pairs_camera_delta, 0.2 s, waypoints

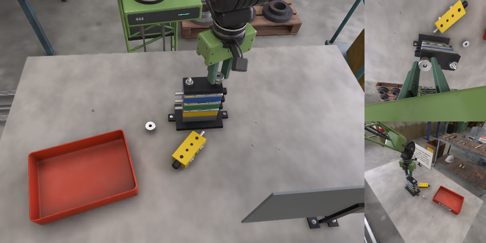R 86 -103 626, -3 53 85, -89 38 -27, 27. Base. Camera 638, 3 -53 -85

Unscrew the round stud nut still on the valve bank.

position x=+0 y=+0 z=+0 rotation rx=+0.7 ry=-12.2 rz=-19.4 grip=-9 | base forward=+0 left=+0 turn_left=+0.0
